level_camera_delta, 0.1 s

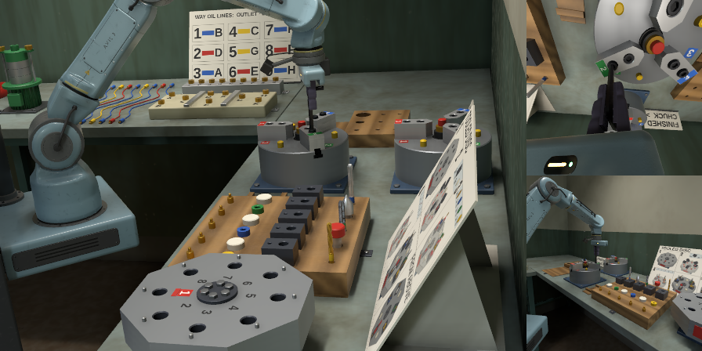R 67 429 1600, 0 100 -1, -8 1 100, 7. Base. Camera 622, -3 35 94, 100 9 0

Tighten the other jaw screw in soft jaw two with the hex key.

R501501499501533500493 B500500500
